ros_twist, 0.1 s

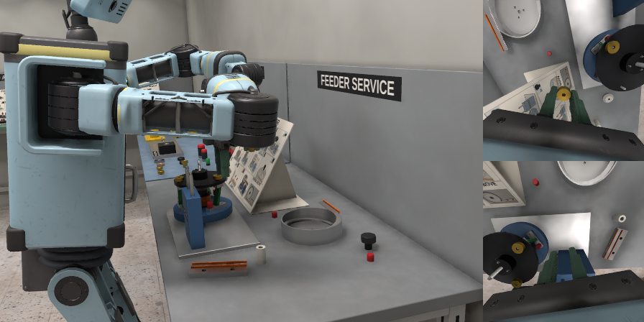R 321 -40 182, -1 1 -100, 17 -99 -1, 23. L 445 111 205, 1 0 -100, -88 47 -1, 25. Base. Camera 101 -1165 494, 23 94 -24, 97 -25 -6

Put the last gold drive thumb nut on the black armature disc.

right_twist: {linear: {x: 0.000, y: 0.000, z: 0.000}, angular: {x: 0.00, y: 0.00, z: 0.00}}
right_gripper: {position: 0.023}
left_twist: {linear: {x: -0.241, y: 0.116, z: -0.014}, angular: {x: 0.02, y: 0.00, z: -0.21}}
left_gripper: {position: 0.001}
cmd_vel: {linear: {x: 0.000, y: 0.000}, angular: {z: 0.00}}
